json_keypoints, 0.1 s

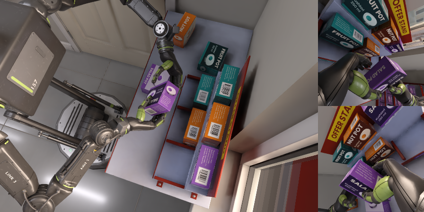R 489 43 190, 16 97 -17, 82 -22 -52, 50, tips 15 15 125, 21 80 125, 4 80 125, -12 80 121, -28 82 109. L 493 122 179, -15 -99 -1, -86 12 50, 76, tips 15 -1 125, 21 -92 125, 3 -92 125, -13 -92 121, -28 -93 108. Base. Camera 634 -223 1030, -15 30 -94, 95 31 -6
{"right": {"points": [469.9, -73.8, 210.2, 459.7, 50.9, 208.7, 517.5, 35.3, 171.8], "thumb": [15.4, 14.7, 124.5], "index": [21.0, 80.0, 125.2], "middle": [3.8, 80.1, 125.3], "ring": [-12.3, 79.8, 121.4], "little": [-27.9, 81.5, 109.3]}, "left": {"points": [510.2, 240.6, 180.5, 451.7, 127.7, 203.3, 533.7, 116.0, 155.7], "thumb": [14.6, -1.5, 124.5], "index": [20.7, -91.8, 125.2], "middle": [3.5, -92.4, 125.0], "ring": [-13.0, -92.4, 121.3], "little": [-27.9, -93.3, 107.6]}, "base": [0.0, 0.0, 0.000]}

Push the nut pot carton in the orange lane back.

{"right": {"points": [474.3, -78.8, 214.5, 468.2, 43.7, 203.4, 514.2, 31.0, 175.5], "thumb": [15.5, 29.4, 122.5], "index": [20.9, 72.8, 124.6], "middle": [3.9, 76.4, 124.3], "ring": [-11.9, 76.8, 121.0], "little": [-28.0, 81.6, 109.3]}, "left": {"points": [511.3, 271.8, 182.3, 449.8, 158.9, 197.6, 534.7, 148.4, 150.6], "thumb": [14.6, 0.6, 124.5], "index": [20.7, -93.8, 125.2], "middle": [3.5, -93.2, 124.5], "ring": [-13.0, -94.5, 121.3], "little": [-27.3, -94.0, 106.8]}, "base": [0.0, -0.1, 0.000]}
